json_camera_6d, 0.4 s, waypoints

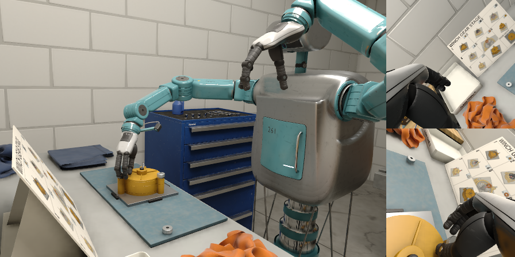R -221 150 967, -4 98 18, -22 17 -96, 26, tips 14 25 124, 21 67 125, 4 67 125. L 160 -99 643, -4 98 18, 87 -5 49, 96, tips 15 12 123, 21 -106 124, 4 -106 125. Base. Camera 1226, 4 -98 -18
{"right": {"position": [-0.221, 0.150, 0.967], "rotation": [0.975, 0.082, -0.205, -0.216, 0.168, -0.962], "gripper": 0.026, "thumb": [0.014, 0.025, 0.124], "index": [0.021, 0.067, 0.125], "middle": [0.004, 0.067, 0.125]}, "left": {"position": [0.160, -0.099, 0.643], "rotation": [-0.487, -0.178, 0.855, 0.872, -0.054, 0.486], "gripper": 0.096, "thumb": [0.015, 0.012, 0.123], "index": [0.021, -0.106, 0.124], "middle": [0.004, -0.106, 0.125]}, "base": [0.000, 0.000, 0.000]}

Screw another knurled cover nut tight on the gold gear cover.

{"right": {"position": [-0.245, 0.148, 0.976], "rotation": [0.975, 0.081, -0.206, -0.217, 0.168, -0.961], "gripper": 0.025, "thumb": [0.015, 0.026, 0.124], "index": [0.021, 0.067, 0.125], "middle": [0.004, 0.067, 0.125]}, "left": {"position": [0.159, -0.098, 0.643], "rotation": [-0.488, -0.176, 0.855, 0.872, -0.055, 0.486], "gripper": 0.096, "thumb": [0.015, 0.012, 0.123], "index": [0.021, -0.106, 0.124], "middle": [0.004, -0.106, 0.125]}, "base": [0.000, 0.000, 0.001]}
